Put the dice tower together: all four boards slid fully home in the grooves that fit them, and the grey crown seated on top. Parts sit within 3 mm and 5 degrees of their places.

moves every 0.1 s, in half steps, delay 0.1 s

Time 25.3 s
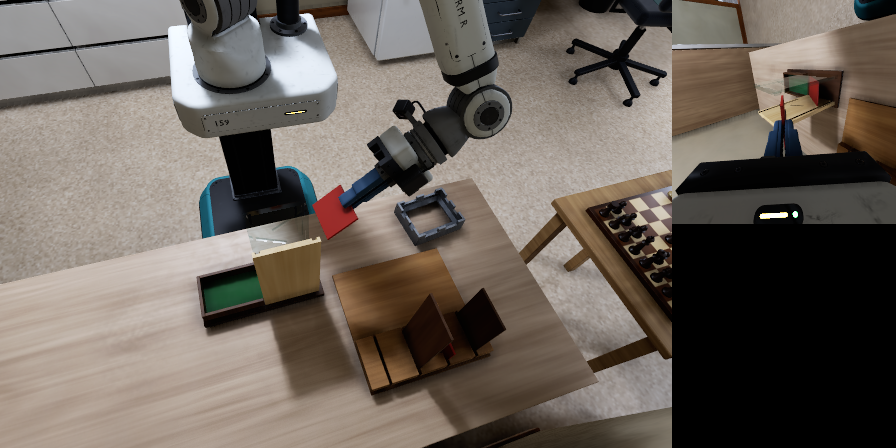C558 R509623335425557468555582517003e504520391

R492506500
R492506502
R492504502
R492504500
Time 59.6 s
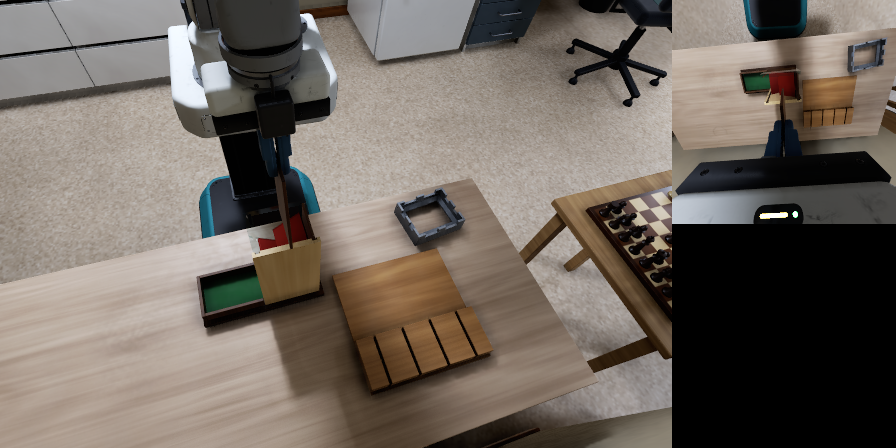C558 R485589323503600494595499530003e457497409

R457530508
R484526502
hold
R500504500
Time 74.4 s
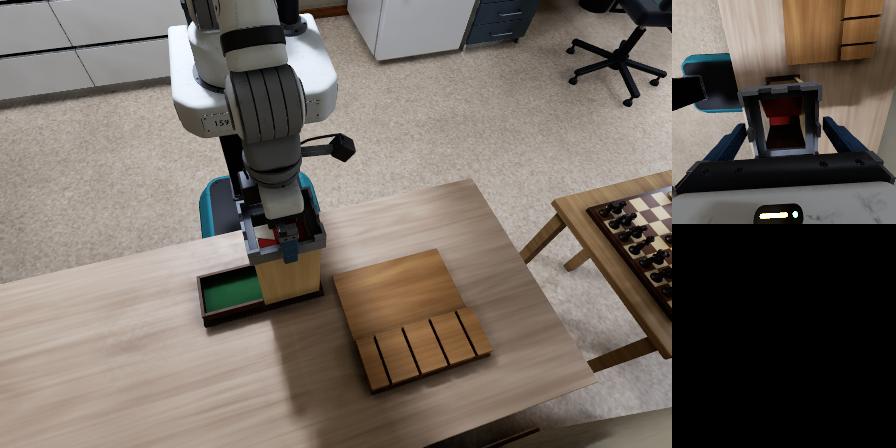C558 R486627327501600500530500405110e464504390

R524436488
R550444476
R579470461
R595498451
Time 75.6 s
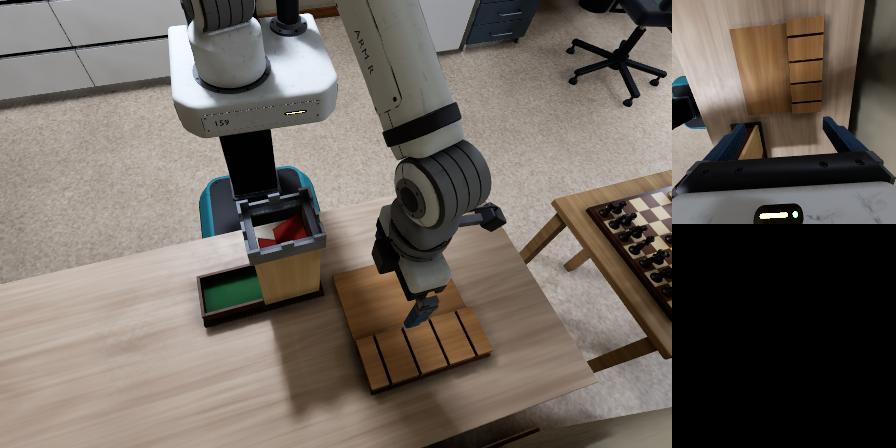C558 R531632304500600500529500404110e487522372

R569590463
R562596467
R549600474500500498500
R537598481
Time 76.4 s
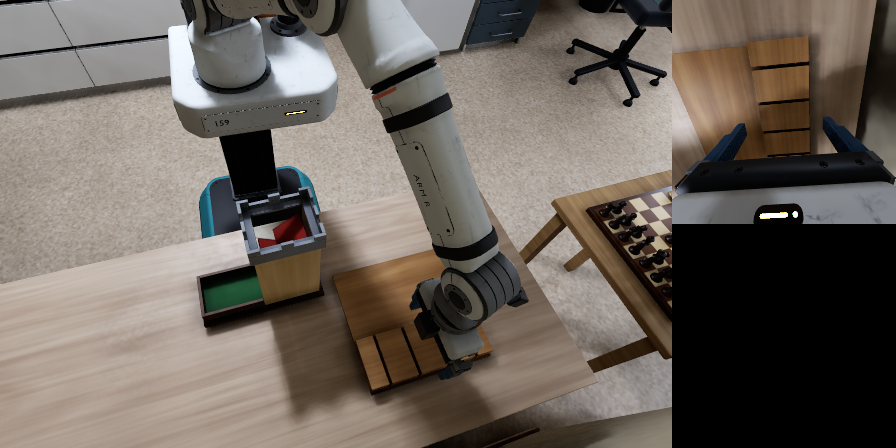C558 R549664295501600500529500404110e503551357

hold
hold
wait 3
R500522498
R501542498
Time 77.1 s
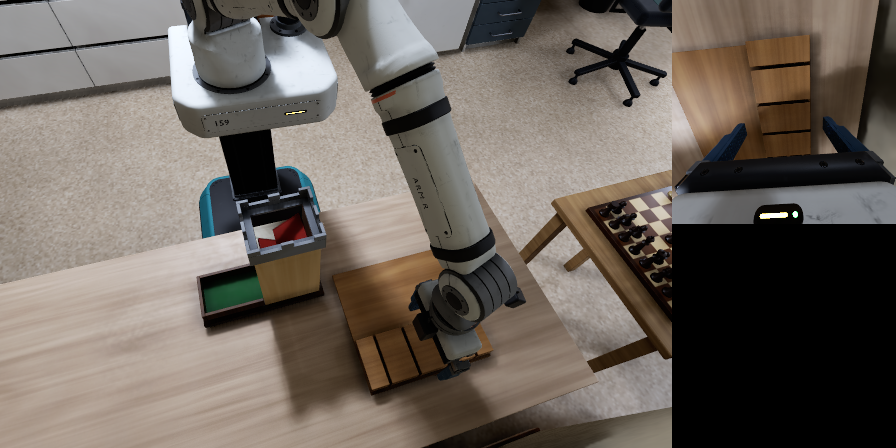C558 R549664295501600500529500404110e503552357

R502554500
R502546500500498500500
R500528500
R500512500
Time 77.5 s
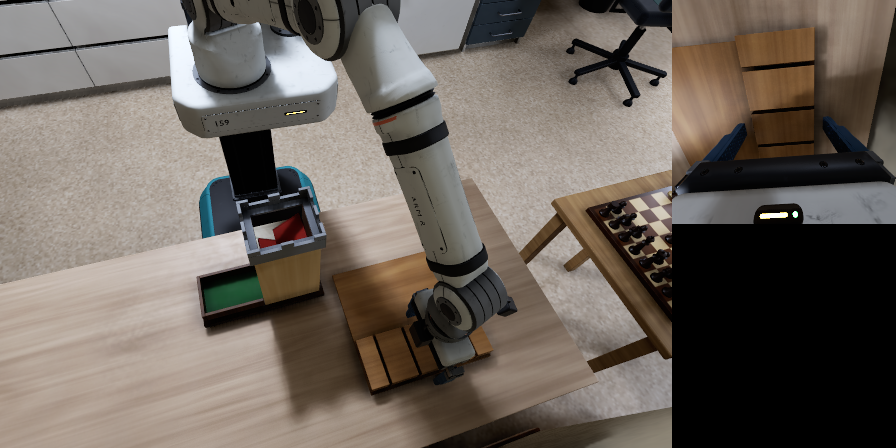C558 R549673295501600500530500405110e505558355

hold
hold
hold
R500498500500500500493
hold
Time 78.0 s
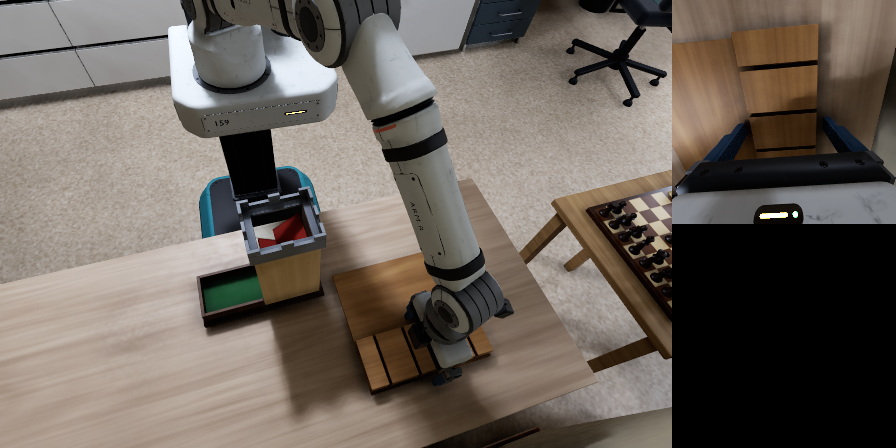C558 R549675295501600500530500405110e505559354

hold
R500500500500500500493
R500500500500500500493
R498500500500500500493
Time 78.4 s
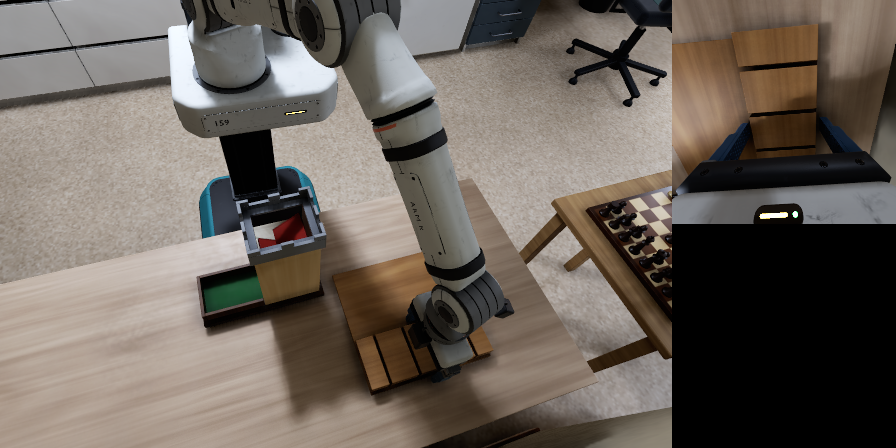C558 R549675295501600500530500405096e505559354

R498500500500500500493
R500500500500500500493
R500500500500500500493
R500500500500500500493
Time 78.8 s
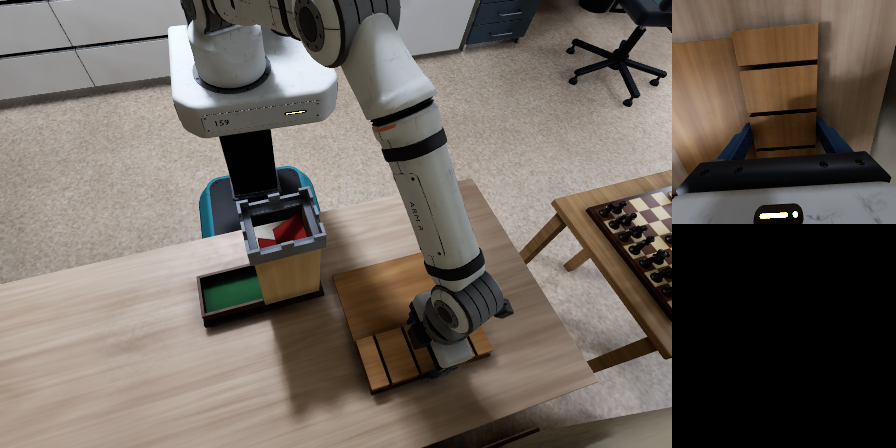C558 R549675295501600500530500405085e505559354

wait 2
R503496512
R507490531
R515486554
R521484571
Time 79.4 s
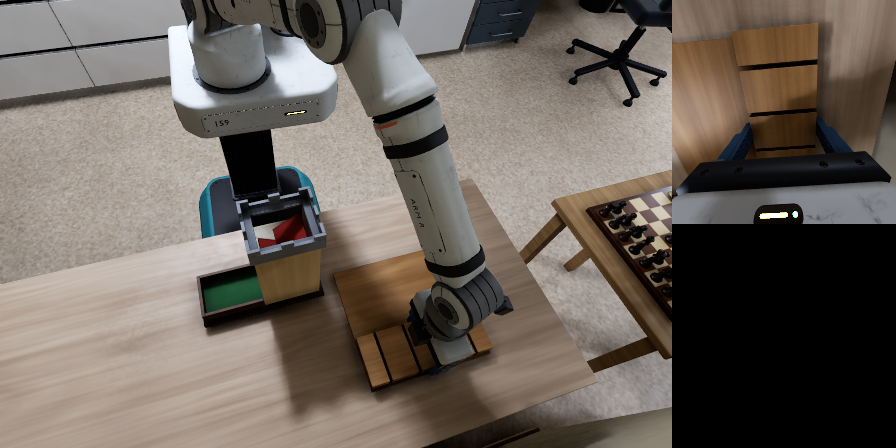C558 R549675297501600500530500405085e505557355

R523486581
R524490583
R522494583
R522500583
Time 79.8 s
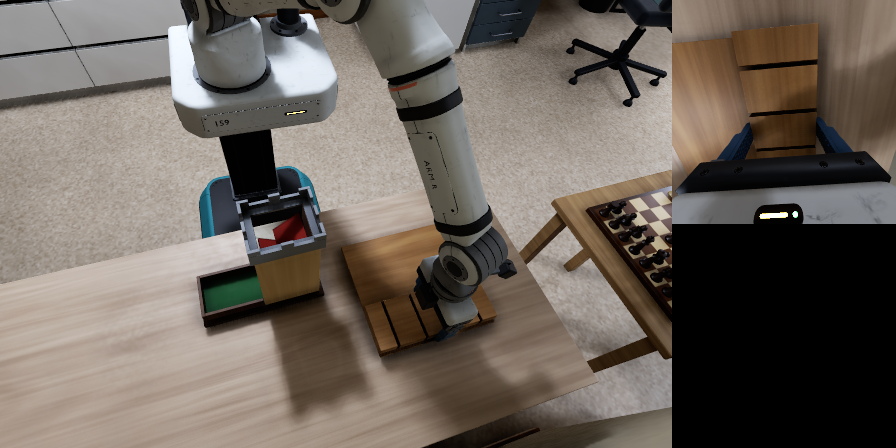C558 R554673312501600499530499405085e509549363

R520504575
R514508560
R509508537
hold
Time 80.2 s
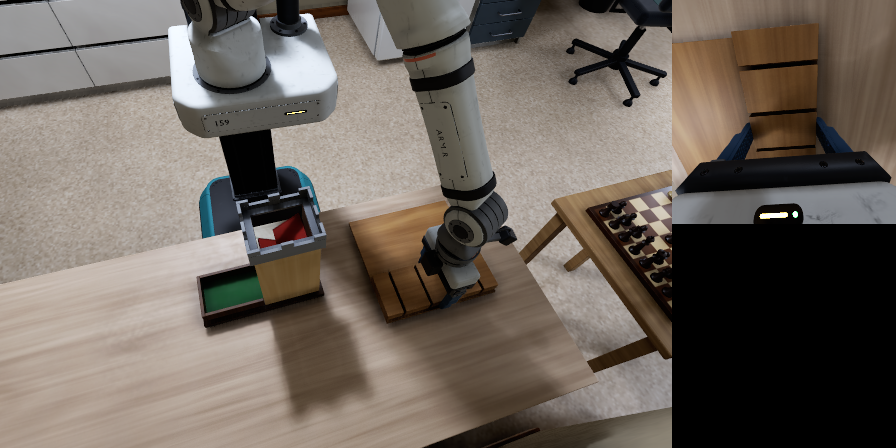C558 R558674327501600500530499405085e513545370

R501498504
hold
hold
R498500500500500500525
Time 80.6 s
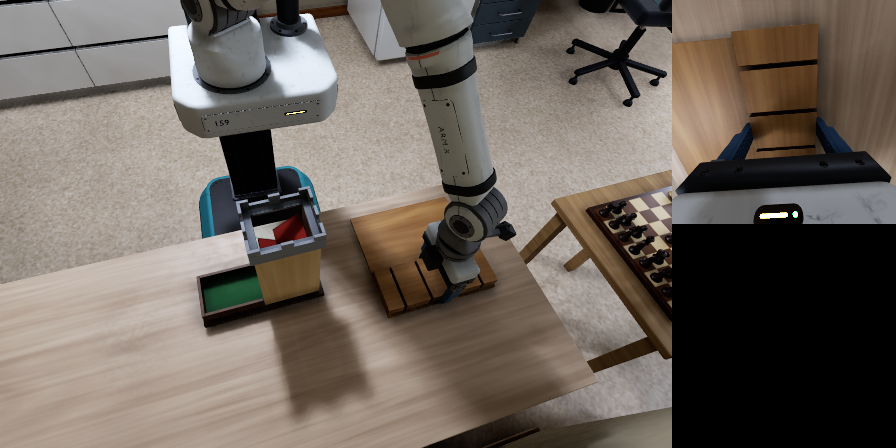C558 R558675329501600500530500405085e514545370

hold
hold
hold
hold
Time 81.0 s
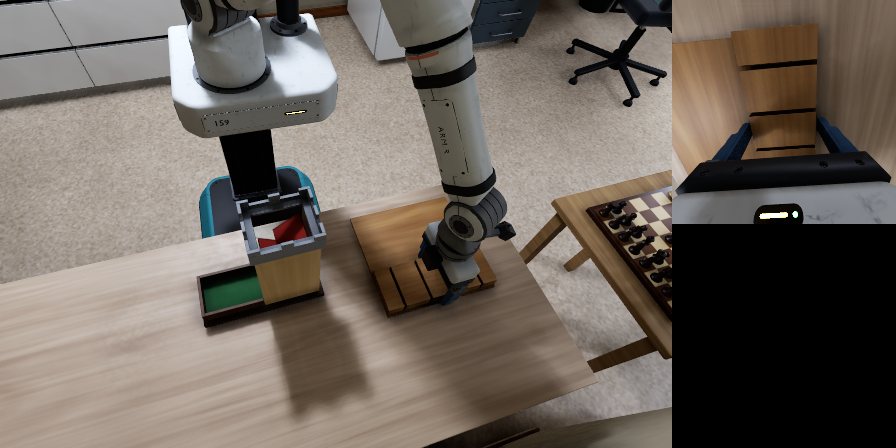C558 R558675329501600500530500405098e514545370

hold
R500488502
R500466502
R500440500
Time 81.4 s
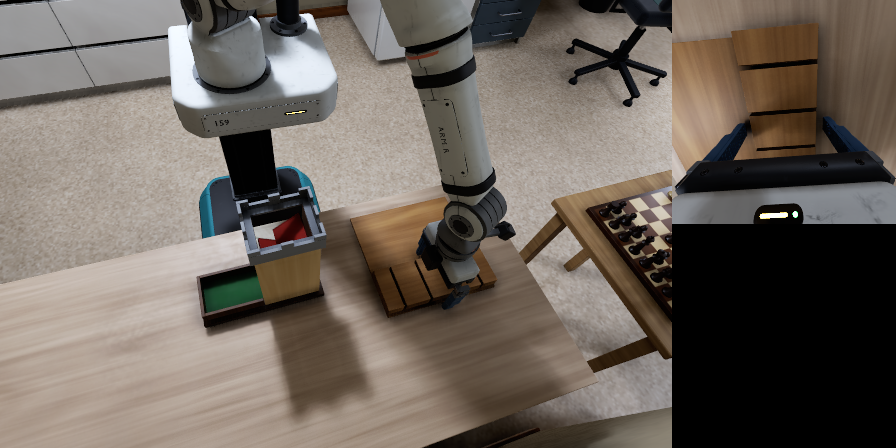C558 R558674329501600500530500405110e513545370

R500420498
R498412499
R498408500
R498416500
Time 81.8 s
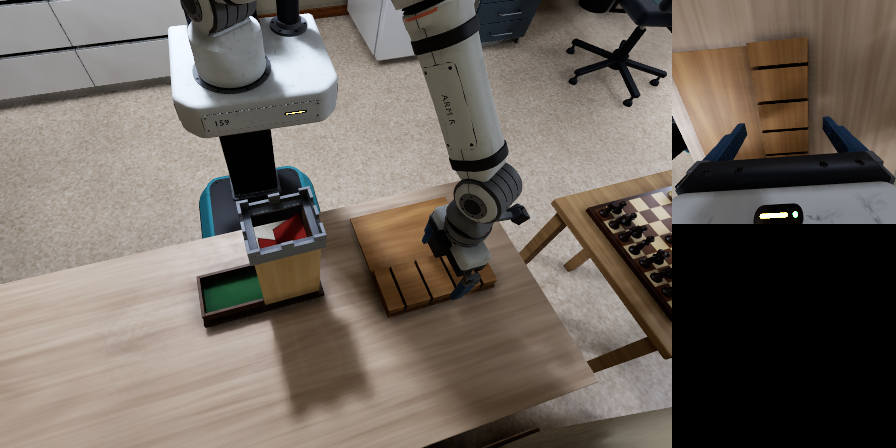C558 R558660329501600500530499405110e509536374

R500428500
R500450500
hold
R500494500
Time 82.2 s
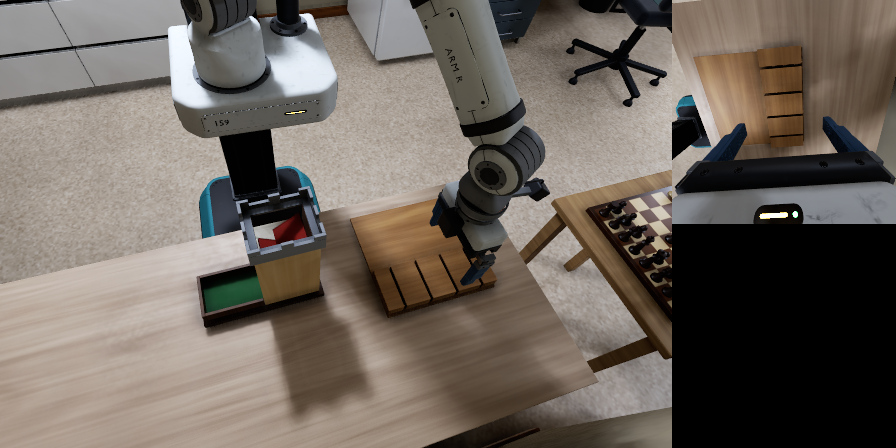C558 R558646329501600500530499405110e505528379

hold
hold
hold
hold
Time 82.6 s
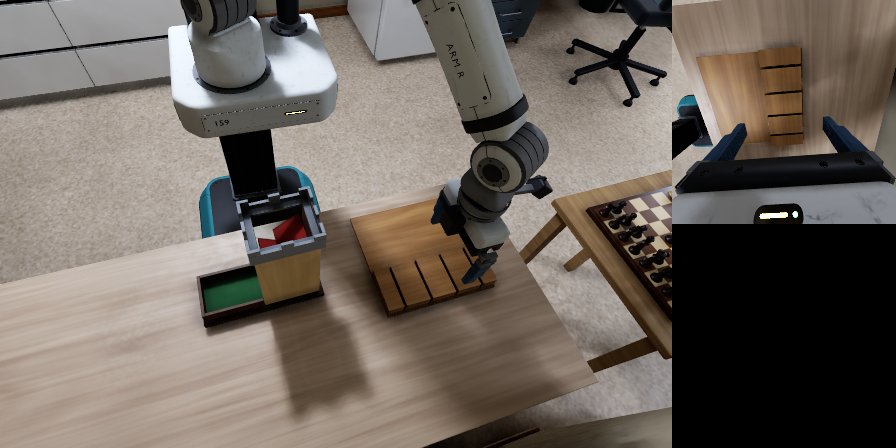C558 R558645329501600500530500405110e505528379

hold
hold
hold
hold
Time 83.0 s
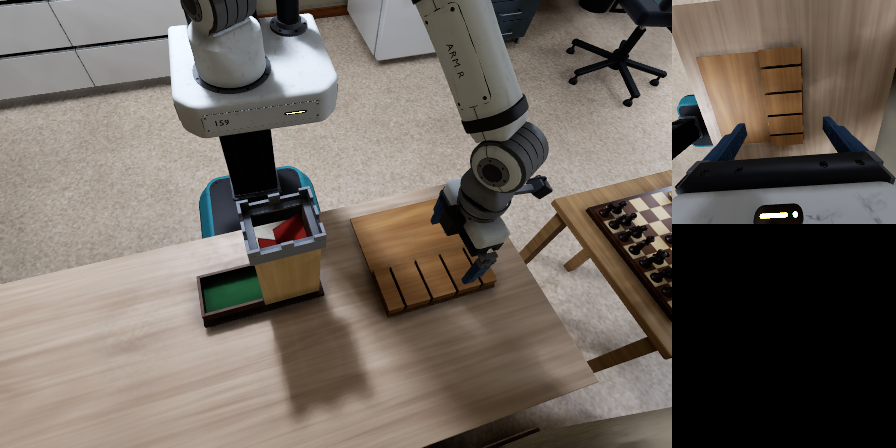C558 R558645329501600500530500405110e505528379

hold
hold
hold
hold
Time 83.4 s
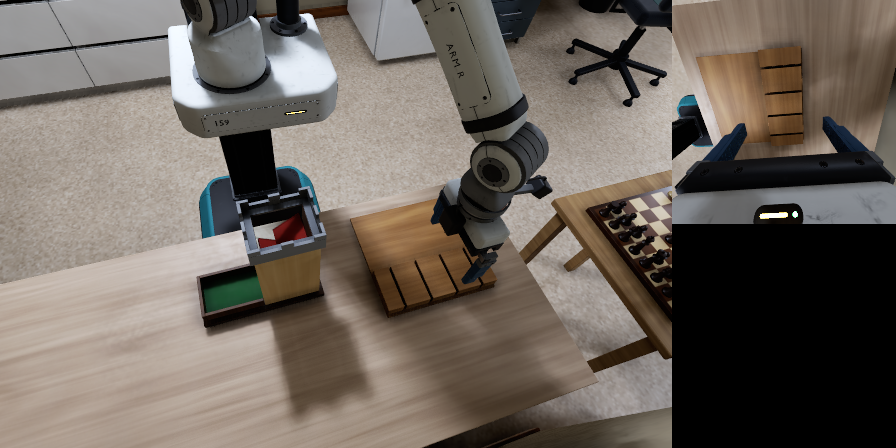C558 R558645329501600500530500405110e505528379

done
